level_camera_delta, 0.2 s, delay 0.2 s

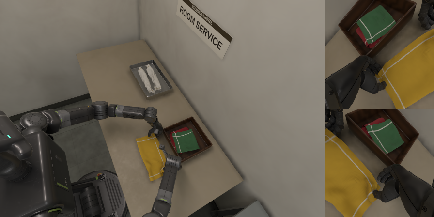R 113 1036 275, -36 91 -18, 73 40 56, 31, tips 15 24 124, 21 70 125, 4 70 125, -12 70 122, -27 73 110. L 13 1036 484, -40 90 -20, -87 -44 -24, 31, tips 15 -24 125, 21 -70 125, 4 -70 125, -13 -70 122, -27 -72 109. Base. Camera 1875, 7 82 56, 100 -8 0

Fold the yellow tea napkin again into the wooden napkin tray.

R501490500501497500501t500500500i500500500m500501500r500501500l500500500 L504484504499504498501t500500500i500500500m500500500r500499500l500500500 B500500500
